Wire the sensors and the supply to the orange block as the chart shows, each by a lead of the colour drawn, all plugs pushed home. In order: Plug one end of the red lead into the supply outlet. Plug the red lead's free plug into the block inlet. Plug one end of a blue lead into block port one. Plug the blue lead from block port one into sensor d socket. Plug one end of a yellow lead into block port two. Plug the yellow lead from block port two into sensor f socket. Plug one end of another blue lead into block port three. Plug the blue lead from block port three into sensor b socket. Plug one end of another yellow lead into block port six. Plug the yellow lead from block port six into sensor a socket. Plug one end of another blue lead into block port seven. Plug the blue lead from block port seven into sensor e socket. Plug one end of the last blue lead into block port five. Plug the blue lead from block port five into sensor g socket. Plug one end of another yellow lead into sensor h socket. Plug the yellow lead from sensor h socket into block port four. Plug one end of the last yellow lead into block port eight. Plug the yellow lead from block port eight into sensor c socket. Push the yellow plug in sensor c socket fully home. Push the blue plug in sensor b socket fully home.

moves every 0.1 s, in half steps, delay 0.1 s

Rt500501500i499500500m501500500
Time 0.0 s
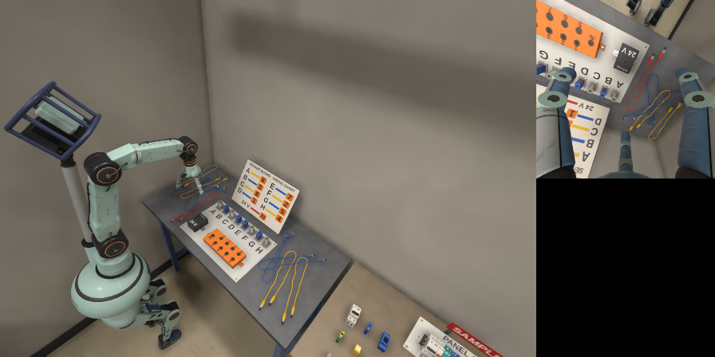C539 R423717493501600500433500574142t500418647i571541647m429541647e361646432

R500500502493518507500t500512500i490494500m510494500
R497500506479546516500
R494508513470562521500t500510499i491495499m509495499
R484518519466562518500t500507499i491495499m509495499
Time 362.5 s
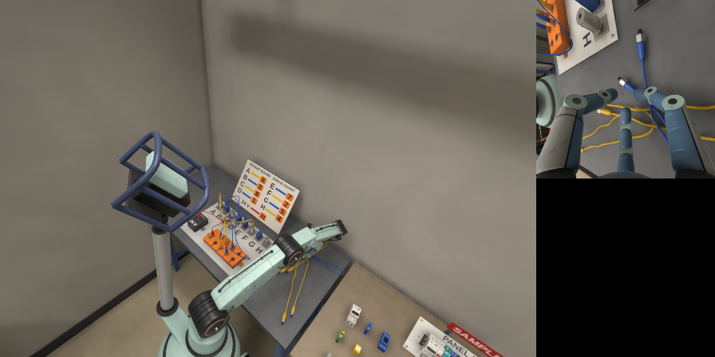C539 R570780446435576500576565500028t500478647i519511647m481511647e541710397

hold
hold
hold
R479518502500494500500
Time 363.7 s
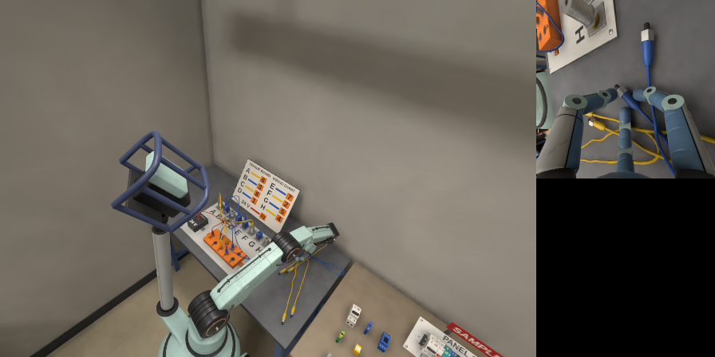C539 R563790446436576497576564504025t500478647i518509646m482508646e539709399

R498508500i501502501
R498506500500498500500m499504501
Ri501504502m499505501
Ri501505502m498506501
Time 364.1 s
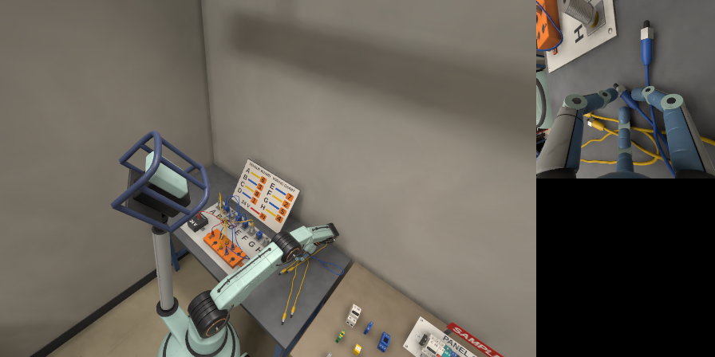C539 R563790446436577496576564505024t500478647i518508646m482508646e539709399

hold
Rt500497500i492498501m508498501
Ri484494495m515494496
Ri486494495
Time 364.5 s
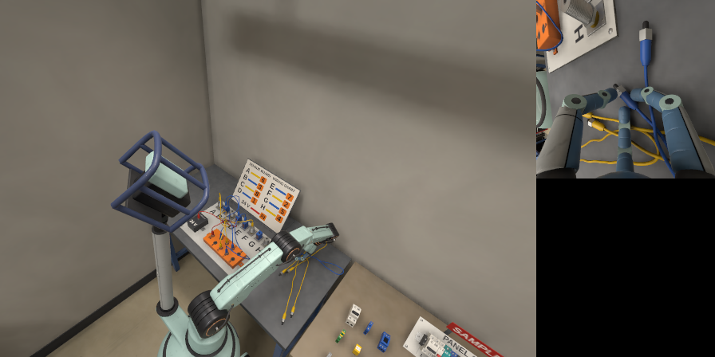C539 R562790446436577496576564505019t500476647i513505646m487505646e539709399

Ri490498496m508499497
Ri491501497m508502497
hold
R500502500
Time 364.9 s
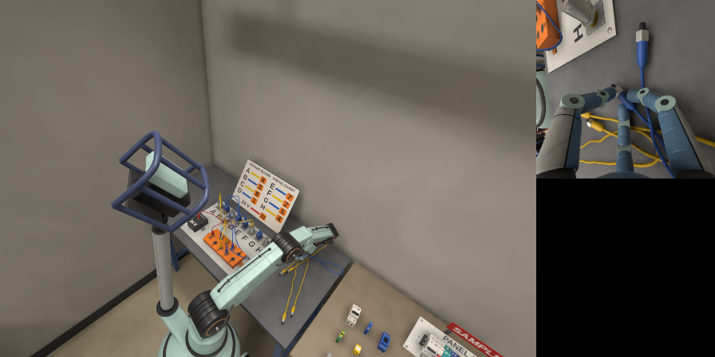C539 R562790446436576496576564505018t500475647i512504646m487504646e539709400

Ri491500497m507502498
hold
hold
R500490500
R500478500
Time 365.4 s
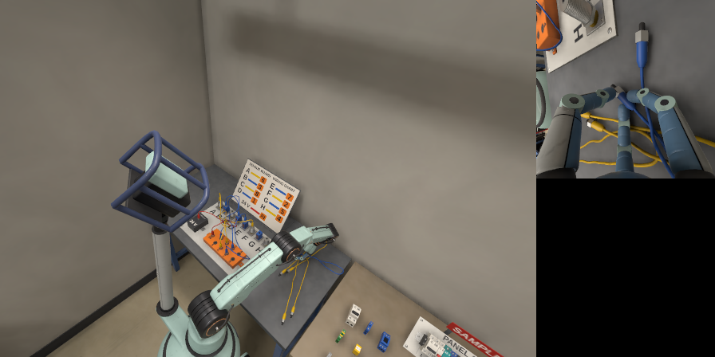C539 R562790446436576496576564505018t500475647i512504646m487505646e539708399

R496458497
R493440493
R487416483
R478400476
